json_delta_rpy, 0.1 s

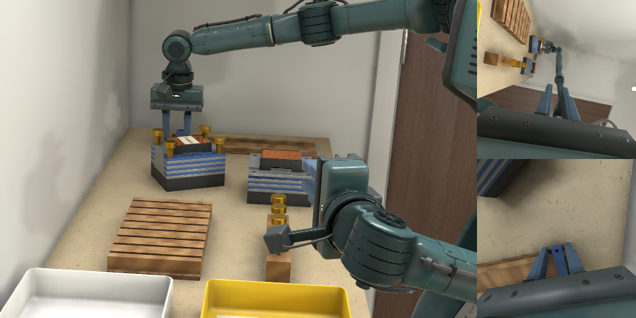R 526 -548 29, -1 -4 -100, 98 -18 0, 32. L 410 212 219, 9 -100 1, 1 1 100, 17. Base. Camera 646 1118 553, -15 -94 -32, -99 14 5

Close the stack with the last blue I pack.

{}
